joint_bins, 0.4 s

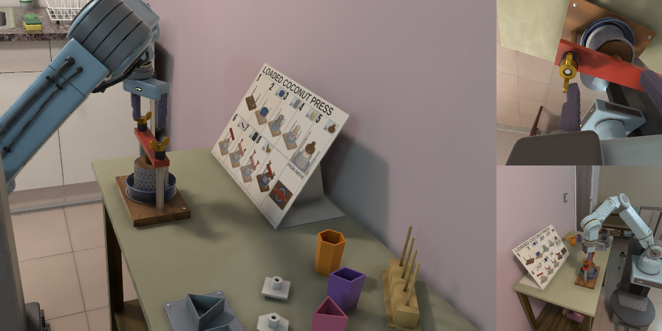R joints -86 -43 -106 94 -69 90 17, 382 -388 196, 0 0 -100, -84 -54 0, 66. Torso joints 437. Camera -684 -166 612, 81 -39 -44, -39 -92 8

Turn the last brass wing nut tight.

109 121 119 108 122 138 116 105 128
